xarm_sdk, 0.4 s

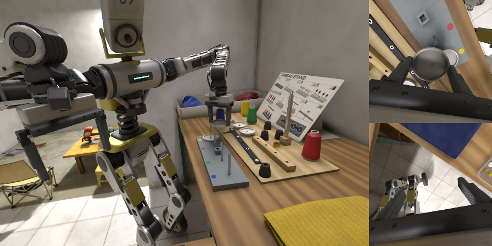R 310 -348 1037, 0 0 -100, 0 -100 0, 110. L 346 195 930, 0 0 -100, -100 4 0, 74. Base. Camera 681 -445 1208, -60 72 -35, 79 61 -9
right.set_servo_cartesian([310.4, -347.6, 1037.3, 180.0, 0.0, 0.0])
right.set_gripper_position(850)
left.set_servo_cartesian([346.2, 195.1, 930.2, 179.9, 0.1, -92.3])
left.set_gripper_position(570)
base.move(0.0, 0.0, 0.0)

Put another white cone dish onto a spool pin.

right.set_servo_cartesian([310.3, -347.4, 1037.4, 180.0, 0.0, 0.0])
left.set_servo_cartesian([345.5, 183.6, 930.1, 179.9, -0.2, -92.3])
left.set_gripper_position(492)
base.move(-0.1, 0.0, 0.0)
